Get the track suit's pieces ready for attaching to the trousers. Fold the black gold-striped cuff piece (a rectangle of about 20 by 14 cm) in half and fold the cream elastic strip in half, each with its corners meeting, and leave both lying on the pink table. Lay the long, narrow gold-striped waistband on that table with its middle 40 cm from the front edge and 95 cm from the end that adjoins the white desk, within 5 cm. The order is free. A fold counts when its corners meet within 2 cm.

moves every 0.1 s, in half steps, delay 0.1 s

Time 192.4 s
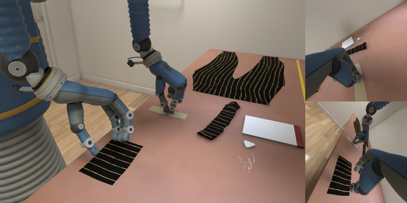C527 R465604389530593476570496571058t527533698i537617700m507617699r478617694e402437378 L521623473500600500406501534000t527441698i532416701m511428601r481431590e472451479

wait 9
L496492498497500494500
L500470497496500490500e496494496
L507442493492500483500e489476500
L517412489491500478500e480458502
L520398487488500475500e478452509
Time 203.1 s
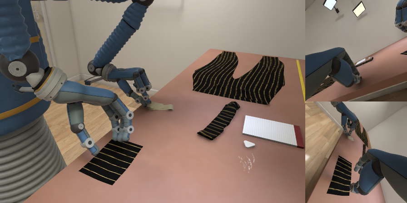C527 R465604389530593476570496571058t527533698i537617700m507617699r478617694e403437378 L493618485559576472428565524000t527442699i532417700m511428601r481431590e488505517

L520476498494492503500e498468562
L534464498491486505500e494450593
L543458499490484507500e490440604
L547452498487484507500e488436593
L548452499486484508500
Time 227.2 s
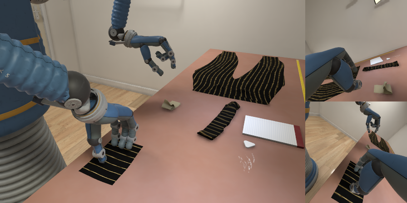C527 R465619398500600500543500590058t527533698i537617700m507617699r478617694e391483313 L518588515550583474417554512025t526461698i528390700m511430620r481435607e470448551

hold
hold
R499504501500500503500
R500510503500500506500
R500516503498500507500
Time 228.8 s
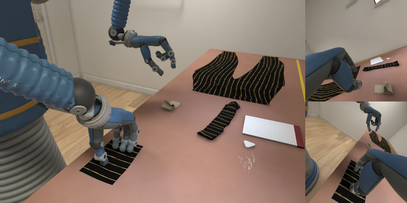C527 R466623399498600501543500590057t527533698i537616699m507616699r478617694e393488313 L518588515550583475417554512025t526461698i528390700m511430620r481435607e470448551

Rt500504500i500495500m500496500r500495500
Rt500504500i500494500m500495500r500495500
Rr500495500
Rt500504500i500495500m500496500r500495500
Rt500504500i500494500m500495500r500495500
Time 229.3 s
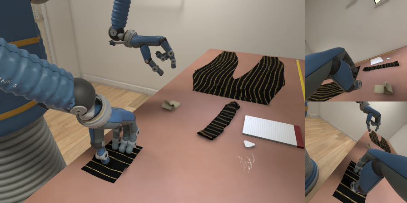C527 R466623399498600501543500590046t527538698i537611700m507610699r478609694e393488313 L518588515550583475417554512025t526461698i528390700m511430620r481435607e470448551

Rt500504500i500494500r500495500
Rt500505500i500494500m500496500r500495500
Rt500505500i500494500m500495500r500495500
Rt500505500i500494500r500495500
Rt500505500i500494500m500496500r500495500
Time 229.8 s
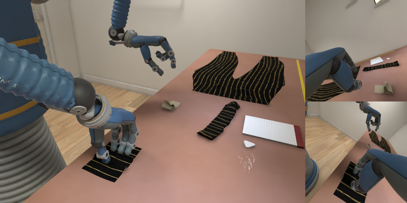C527 R466623399498600501543500590032t527544698i537602700m507602699r478600694e393488313 L518588515550583475417554512025t526461698i528390700m511430620r481435607e470448551

Rt500505500i500494500m500495500r500495500
Rt500505500i500494500r500495500
Rt500506499i500494499m500495500r500495500
Rt500506499i500493499m500495500r500495500
Rt500506500i500494500m500495500r500495500
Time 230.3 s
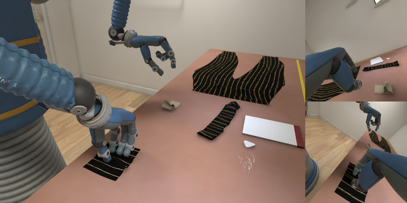C527 R466623399497600501543500590018t527550698i537593700m507595699r478592694e393488313 L518588515550583475417554512025t526461698i528390700m511430620r481435607e470448551

Rm500496500r500495500
Rt500505500i500496500m500496500r500495500
Rt500507500i500494500m500495500r500495500
Rm500495500r500495500
Rt500508499i500494500m500495500r500495500
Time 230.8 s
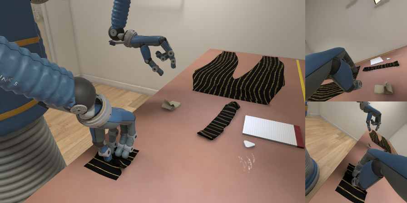C527 R466623398497600500543501590007t527554699i537586700m507588699r478585694e393487314 L518588515550583475417554512025t526461698i528390700m511430620r481435607e470448551

Rt500509499i500495500m500495500
Rt500509499m500495500
Rt500507499
Rt500504499m500499500
Rt501515495i500493497m500498498
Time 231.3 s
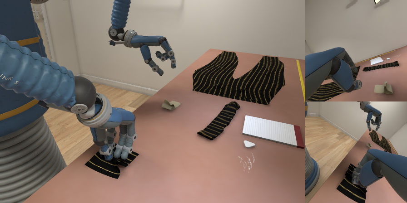C527 R466623398497600500543502590000t527560699i537581700m507581700r478580694e393487314 L518588515550583475417554512025t526461698i528390700m511430620r481435607e470448551

Rt502525491i499487495m501495497
Rt503531489i499485494m501493497
Rt503530489
hold
hold
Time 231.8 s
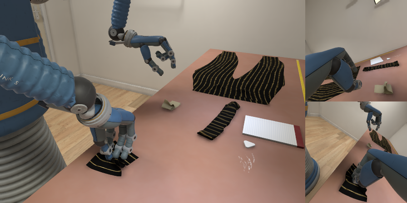C527 R466623398497600500543502590000t525563698i537578699m508576697r478580694e393487314 L518588515550583475417554512025t526461698i528390700m511430620r481435607e470448551

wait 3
R497500500497500500500
R497492500490500504500t504525491i498488495m500499499
R496476498479498506500t503522493i499490496m500500499
R496462498468498510500t503520493i499491496m500501500
R493448495460498513500t503519494
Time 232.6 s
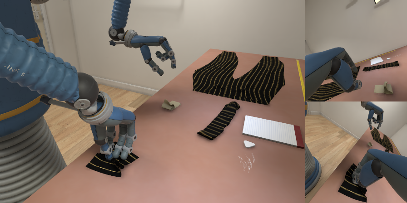C527 R465622398495600496543506590000t525563698i537578699m508576697r478580694e396483318 L518588515550583475417554512025t526461698i528390700m511430620r481435607e470448551

R492444494455500517500t503517494i499492497
R490448490453500519500i499493497
R492450486451500521500t503516495
R491450481450498522500
R490446477450498522500t502504499i500504500m499506502r500504500
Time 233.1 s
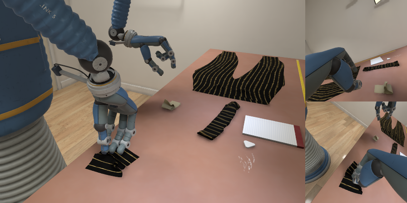C527 R464613395484593468540536584000t525562698i537578699m508577697r478580694e405461342 L518588515551582475417554512025t526461698i528390700m511430620r481435607e470448551

R484440468451500521500i500504500
R481438465453500519500i500504500
R485446473458500517500t502504499i501505500e519488597
R495462491464500514500t502503499e521512576 L496496498
R506486519474498510500t502503499e528540556
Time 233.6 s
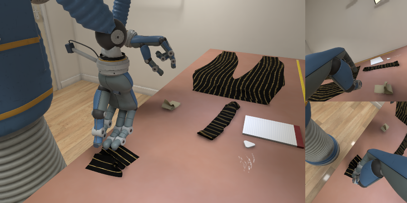C527 R461602388472577443533564570000t525563698i537582700m507583699r478584694e408450366 L518588515551583475417554512025t526461698i528390700m511430620r481435607e470448551

R515506540t501503499i500500499e534564539
R522522556490498504500e534578531
R526528560t501502500e533586521
R527534565i500498500e532596508
R527540565503500497500e530602494
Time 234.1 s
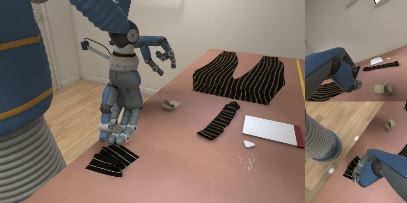C527 R464604396469570435529572563000t525565697i537585699m507583699r478584694e413459373 L518588515550583475417554512025t526461698i528390700m511430620r481435607e470448551

R527542565e526608487
R526544563509500495500t502502499e523604490
R526542560i499498499e517600495
R523538555509500495500e514588501
R522532550e511576512 L497496500
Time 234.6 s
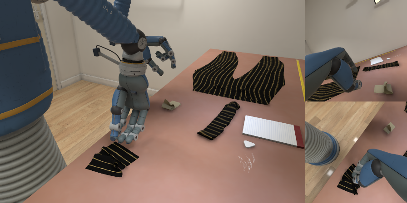C527 R470612408469572437530570565000t525565697i537584700m507583699r478584694e417476372 L518588515550583475417554512025t526461698i528390700m511430620r481435607e470448551

R519528547507500496500t501502500e508560520
R518522543506498495500e508552523
R514520539506498495500i500498500e505548517
R509512527e505542512
hold
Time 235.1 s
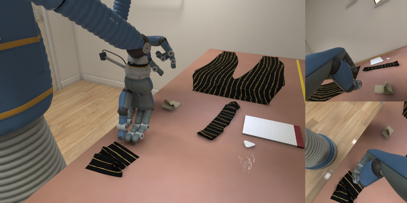C527 R474617416471574439531567567000t525565698i537585700m507583699r478584694e419486375 L518588515550583475417554512025t526461698i528390700m511430620r481435607e470448551

Rt501501499i500499499
hold
Rt501502499i500499499
hold
R497494500501500499500r500501500
R497486497506502497500t501493501i500507501m500508501r499509501
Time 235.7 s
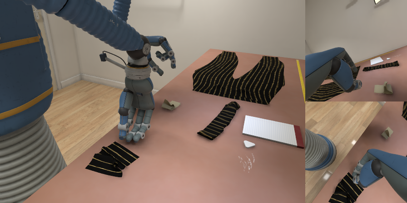C527 R475618418472575440532566568000t525565697i537584700m507583699r478584694e419488374 L518588515550583475417554512025t526461698i528390700m511430620r481435607e470448551

R497472494512504495500t501479502i501527504m500519501r500519501
R495456488520508489500t501472501i500527501m500525500r500524500
R494444479527510485500t500475500m501518499r501517499
R490444457533510480500t500486499i499511497m500516499r500512499
R485454437536510477500i500506499m500509500r500509500
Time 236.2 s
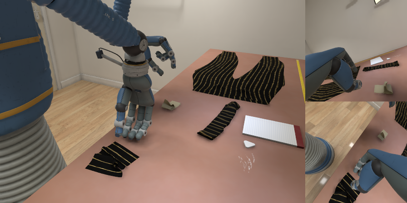C527 R475614418474581447537559572045t526538698i537611701m507608699r478608694e417482366 L518588515550582474417554512025t526461698i528390700m511430620r481435607e470448551

R482466421539508475500e437474329
R478474411541508473500
R478480409541508473500
R478486409539508475500
R478502417538508476500
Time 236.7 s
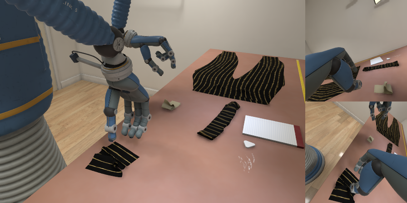C527 R473609406488594469548533581058t526533698i537617700m507616699r478617694e405472336 L518588515550583474417554512025t526461698i528390700m511430620r481435607e470448551

R477522428533508477500
R478542444530508480500e435574397
R479554460525508483500e449578422
R484552474517506487500e468568451
R486546485
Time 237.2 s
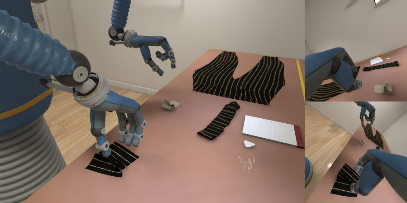C527 R471612395501599490555508583058t526533698i537617700m507616699r478617694e390479312 L517588515550583475417554512025t526461698i528390700m511430620r481435607e470448551

R492538494504502496500
R496532498
R497530500
R496528498
R494520500
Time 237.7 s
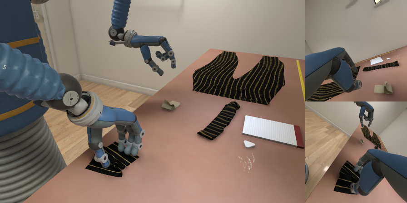C527 R470621393506600496557500582058t526533698i537617700m507616699r478617694e389485309 L518588515550583475417554512025t526461698i528390700m511430620r481435607e470448551

hold
hold
hold
hold
R494508497500500500500t501492500i500510500m500508500r500508500
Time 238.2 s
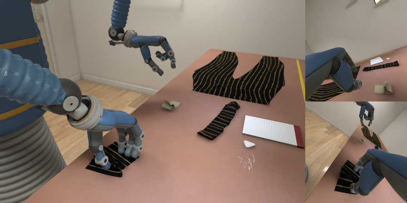C527 R470622393506600497557499582058t526533698i537616700m507616699r478617694e389486309 L517588515551582475417554512025t526461698i528390700m511430620r481435607e470448551

Rt501481500i500521499m500517500r500516500
Rt501469499i499530499m500521500r500519500
Rt501459498i499535498m500523500r500522500
Rt502464498i500518500m500521500r500522499
R493504498t502472496i501507501m500515500
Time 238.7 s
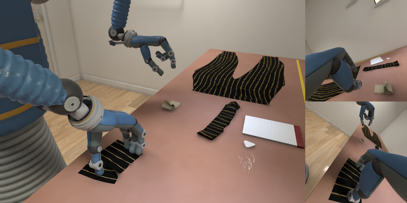C527 R470623393506600497557499582125t527497697i536653699m507642699r478643694e389487309 L518588515550583475417554512025t526461698i528390700m511430620r481435607e470448551

Rt500500501i501498501m500512500
Rt498511502m500508500
Rt498514503i500498500
Rt500510503i500497501m500498501r500494500
Rt500510502i500495501m500493500r500493500
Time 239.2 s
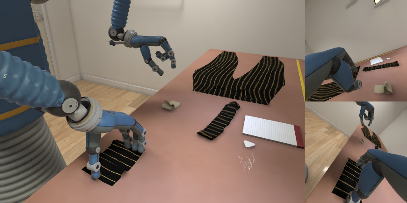C527 R470623393506600497557499582139t526491697i537654699m507657699r478654693e389487309 L518588515550583475417554512025t526461698i528390700m511430620r481435607e470448551

Rt501512502i500494501m500492500
Rt501514502i500492501m500494500
Rm500497500r500499500
Rt501506500i500496500r500498500
Rt501501500i500499500
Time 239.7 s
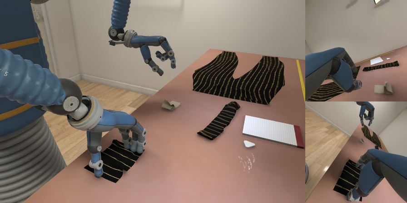C527 R470623393506600497557499582120t526502699i537648700m507648699r478647693e389487309 L518588515550583475417554512025t526461698i528390700m511430620r481435607e470448551

Rr500498500
Rt501500500m500499500r500498500
Rt500499499
Rt500498499
Rr500499500
Rt501499500m500499500r500498500
hold
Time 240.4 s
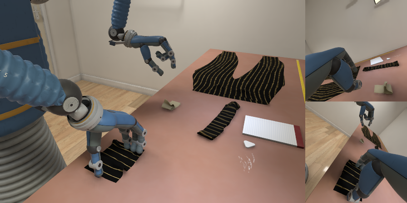C527 R470623393506600497557499582120t526501698i537647700m507647699r478643693e389487309 L518588515550583475417554512025t526461698i528390700m511430620r481435607e470448551

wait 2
R496490498i500500499
R494472497
R489450488504500499500
R482430478512498495500t500498500i500504500m500505500r500510500
R469420458520496492500t500496500i500506500m500507500r500512500e393548403
R458416438529496490500e357578381
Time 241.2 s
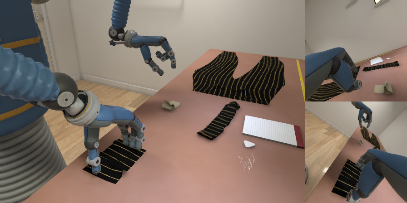C527 R469616391507600499557496582124t526499698i537650700m507649699r478648693e385485306 L518588515550583475417554512025t526461698i528390700m511430620r481435607e470448551

R452412425534496487500r500503500e332610378 Le504504499
R451412420539494486500e323630391
R457424428536496489500e343624419
R466442439527496491500
R477462461519498496500
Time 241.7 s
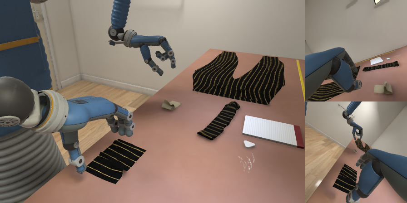C527 R461601380516597520552475581131t527496698i537653699m507653699r478654693e357500285 L517588515550583475417554512025t526461698i528390700m511430620r481435607e470448551

R487480480
hold
hold
hold
R497496497
hold
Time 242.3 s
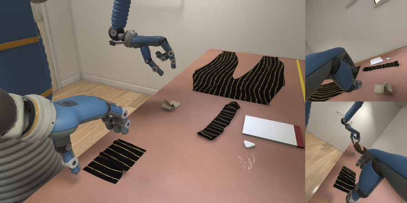C527 R459598377516595526552470580131t527496698i537653699m507653699r478654693e347507282 L518588515550583475417554512025t526461698i528390700m511430620r481435607e470449551

Rt500499500i499502500m500493499r500499500
Rt500495500i496507500m500465490r500475498
Rt500490499i493509499m502429459r501432476
Rt500489498i492509498m503432434r503418438
Rt500492498i494506498m503460442r503446425
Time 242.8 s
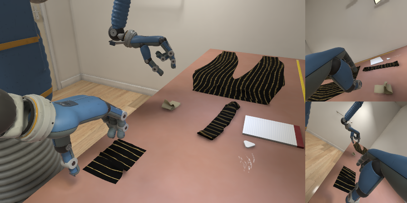C527 R459598376516595526552470580125t526492698i534659699m507627693r478637692e347507282 L518588515550583475417554512025t526461698i528390700m511430620r481435607e470449551

Rt500496499i497504499m501488469r503480444
Rm501496489
Rm500499492r500499491
hold
hold
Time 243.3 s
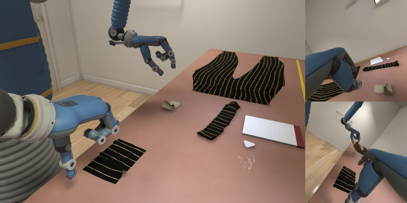C527 R459598376516595526552470580110t526482696i527667697m510570625r482564609e347507282 L518588515550583475417554512025t526461698i528390700m511430620r481435607e470449551

hold
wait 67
R497504511494500500500t500514502i499485502 L494498481501504499500t500506500i499494500
R493512522487500501500t500519502i499480502 L490500460503510500500t500512500i499487500
R493524542476498503500t500516501i500484501 L483504426504520502500
R489536556466498504500t500511500i500488500e604396545 L477508399504528502500t500507500
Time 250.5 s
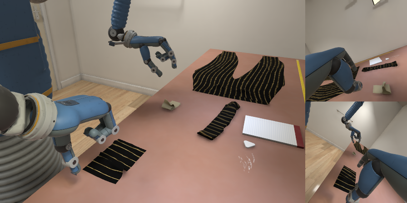C527 R459599378516596523552472581086t526498698i526649700m510570620r481564607e348506282 L517588512550583474417555514038t526469698i527381700m511430620r481435607e471449551

R488542563465498503500t500512500i500487500e628374567 L471510374506534503500
R486544565467498503500t500514500i500487500e630372581 L468512363506538503500
R485540557474496502500t500512500i500488500e623384588 L469508373506536503500
R485532549479496501500t500510500i500488500e611396593 L473506391503530503500
R486528541483496502500t500509500i500495500e592422584 L477504410503526503500
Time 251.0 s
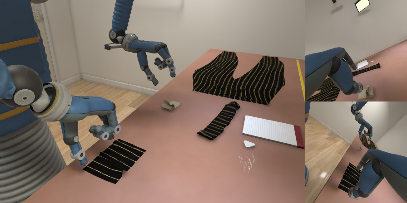C527 R458608388513599504552490585058t527517698i526630700m510570620r481564607e369484293 L512591490543584468421552533044t526473698i527377700m511430620r481435607e474450539

R486526541486498502500t500509500i500495500e567468561 L478504414500524503500
R484528542486498502500t500501500i500496500m500500499r500500499e541522530 L477508399503530503500
R486528541487500501500t501509499i502485499m501500496r500501496e524558508 L474508377503534503500
R490522531t500501500i500498500m501500500r501500500e517548503 L470510359506540503500
Rt500512499i501491499m500500498r500500498 L467510353506542503500
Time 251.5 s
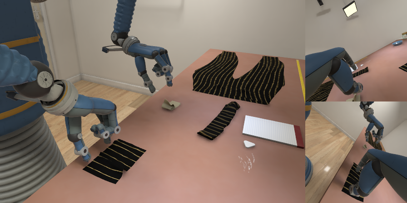C527 R456613395511599494551499586040t527528698i527617699m511570617r481565604e381478303 L508593470535586462428550548044t526473698i527377700m511430620r481435607e477449528

R497502508t499498500i499506500m500500502r500500502 L469510357506544503500
L471508366506546503500
Ri499507501m500500502r500500502 L475506382506548503500
L480504402506550503500
L485502416507550505500
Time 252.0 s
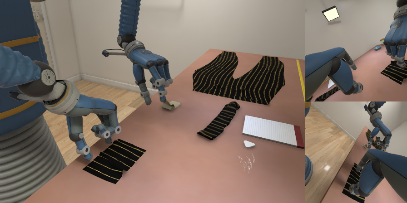C527 R456614396512599493551500586043t526527698i527623700m511570619r482565606e382482303 L502596444521588458444546569044t526473698i527377700m511430620r481435607e477448511

L487502425507552505500
L489502426507552505500
L490502427507552505500
L489502429507550505500
L489502429507550502500
